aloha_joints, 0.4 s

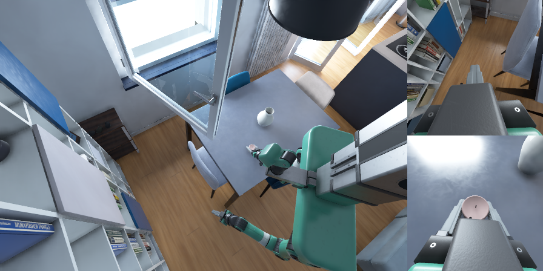R joints 55 -8 59 -2 -1 2, 191 -477 780, 44 -63 -64, -82 -57 0, 51. L joints -14 -14 101 1 -46 -1, 340 116 883, 64 -16 -75, -24 -97 0, 0. Torso joints 419. Base. Camera 408 309 2310, 11 -44 -89, -95 -31 4
[-0.237, -0.247, 1.765, 0.010, -0.802, -0.014, 0.00, 0.968, -0.146, 1.036, -0.040, -0.013, 0.041, 0.64, 0.419, 0.000, 0.000, 0.000]

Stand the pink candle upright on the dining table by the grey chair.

[-0.238, -0.247, 1.763, 0.010, -0.801, -0.013, 0.00, 0.968, -0.115, 0.954, 0.005, 0.033, -0.004, 0.51, 0.419, 0.000, 0.000, 0.000]
